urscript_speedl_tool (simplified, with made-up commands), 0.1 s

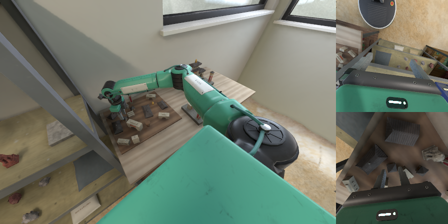R -296 565 475, 0 100 0, 3 0 100, 36. L -382 253 -66, 0 100 0, -75 0 -66, 110. Base. Head -41 48. Camera 1475, 0 75 67, 100 0 0

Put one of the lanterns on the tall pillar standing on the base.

right: speedl(in_tool([-0.008, -0.007, 0.049, 0.01, 0.08, 0.00]), a=5)
right: rq_move(171)
left: speedl(in_tool([0.000, 0.000, 0.000, 0.00, 0.00, 0.00]), a=5)
left: rq_move(0)
set_base([0.000, 0.000, 0.00])
set_head([0.00, 0.00])
